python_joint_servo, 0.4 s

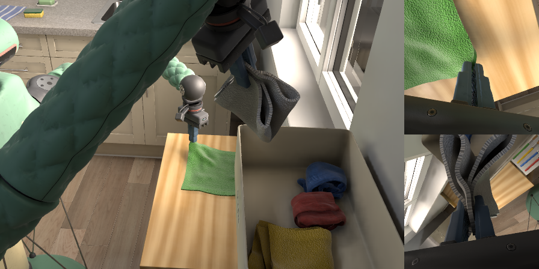R joints 118 33 -67 70 -68 106 77, 798 -171 650, 20 43 -88, -38 -80 -47, 10. L joints 71 88 -68 133 91 -91 -71, 515 451 60, 2 -1 -100, -89 45 -2, 3. Torso joints 463. Camera 897 -750 933, -23 79 -56, 96 29 3
right.servo_j([2.066, 0.569, -1.164, 1.222, -1.186, 1.848, 1.352])
right.gripper.move(0.010)
left.servo_j([1.242, 1.531, -1.187, 2.330, 1.582, -1.593, -1.247])
left.gripper.move(0.003)
torso.move(0.463)

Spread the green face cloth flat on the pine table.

right.servo_j([2.092, 0.549, -1.267, 1.022, -1.208, 1.860, 1.158])
right.gripper.move(0.000)
left.servo_j([1.218, 1.616, -1.201, 2.367, 1.585, -1.555, -1.297])
left.gripper.move(0.005)
